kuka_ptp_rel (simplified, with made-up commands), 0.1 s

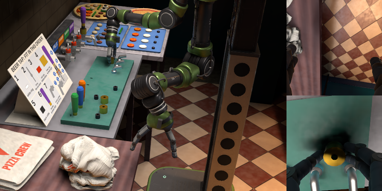R joints 24 15 69 37 -101 68, 515 -343 23, 0 0 -100, -1 -100 0, 35, tips 0 -27 145, 12 25 147, -12 26 147. L joints 60 -12 115 -36 -110 -66, 183 516 103, 10 17 -98, -100 -1 -10, 126, tips 0 75 145, 12 -74 147, -12 -74 147. Torso joints 749. Base. Camera 107 1697 994, 9 -86 -50, -99 -14 6

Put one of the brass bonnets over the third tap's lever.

R: GRIP(26.3)
R: SET_index({index_x 0.0, index_y -1.4, index_z 0.0})
R: SET_middle({middle_x 0.0, middle_y -1.2, middle_z 0.0})
